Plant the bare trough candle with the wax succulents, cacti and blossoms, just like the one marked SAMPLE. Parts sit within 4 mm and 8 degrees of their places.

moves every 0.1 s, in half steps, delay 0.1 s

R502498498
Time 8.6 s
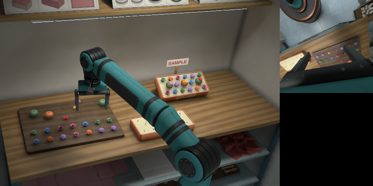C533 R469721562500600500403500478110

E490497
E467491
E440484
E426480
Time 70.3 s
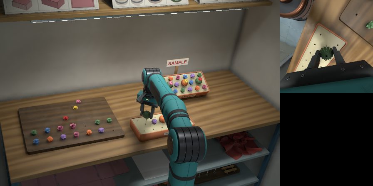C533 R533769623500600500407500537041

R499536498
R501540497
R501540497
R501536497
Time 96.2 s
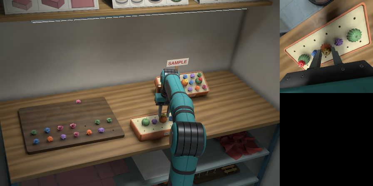C533 R556774633500600500401500486032

R460410510500500500506
R424430523
R394464533
R373496540
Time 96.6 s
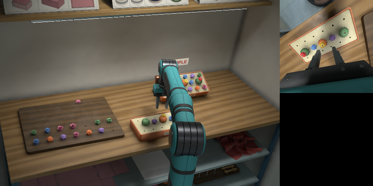C533 R550761635500600500401500486038

R366514544
R365520541
R367522542
R367522542
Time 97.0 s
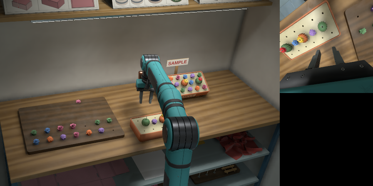C533 R528761643500600500401500486038

R367524542
R367524542
R367524542
R369522542
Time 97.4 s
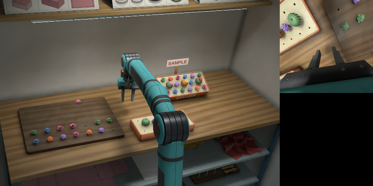C533 R504766650500600500401500486038

R369524542
R369524542
R367524542
R369522542
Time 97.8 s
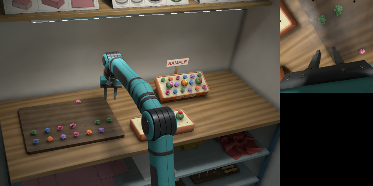C533 R481770658500600500401500486038

R369522542
R369522542
R371524542
R386530536
